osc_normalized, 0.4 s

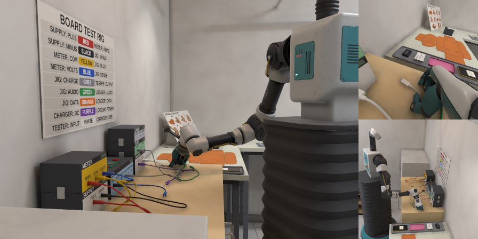R 341 -553 866, 40 -18 -90, -42 -91 0, 12, tips 18 27 106, 18 65 107, 6 43 74, -10 41 66, -22 39 62. Base. Camera 699 767 1198, -29 -95 -8, -96 29 -1

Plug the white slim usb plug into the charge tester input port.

[0.035, -0.011, 0.080, 0.000, 0.000, 0.000, 0.78, 0.003, 0.001, 0.005, -0.005, 0.008, 0.004, 0.000, -0.001, 0.003, 0.000, 0.002, 0.005, 0.000, 0.000, -0.007, 0.000, 0.000, 0.000]
